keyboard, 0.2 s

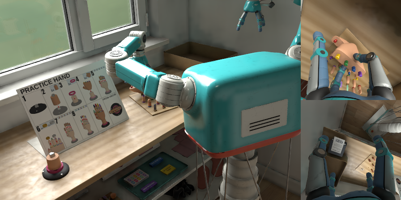R 467 469 1643, 0 100 0, -94 0 -35, 126, tips 0 -73 123, 72 0 123, 0 72 123, -72 0 123. L -94 691 1592, -1 100 0, -49 0 87, 20, tips 0 16 121, 83 0 119, 0 -18 122, -87 0 116. Base. Camera 797, -3 46 89, 100 7 0

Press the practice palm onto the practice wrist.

L> r7 x15
